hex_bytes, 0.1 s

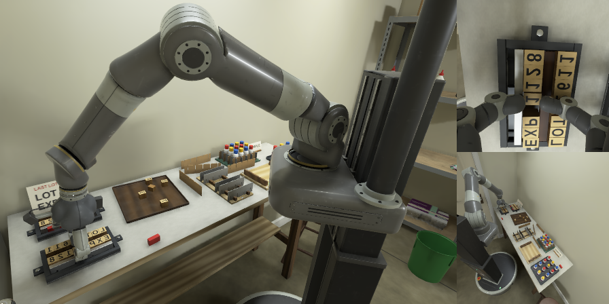R -387 540 530, -12 99 -2, -64 -6 76, 18, tips 0 -22 158, 30 117 164, 0 19 160, -30 117 163. Base. Camera 571, 2 39 92, 100 -6 0

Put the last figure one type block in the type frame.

800800800800800800DDD8007E77F3800800800800827801800800800800800800
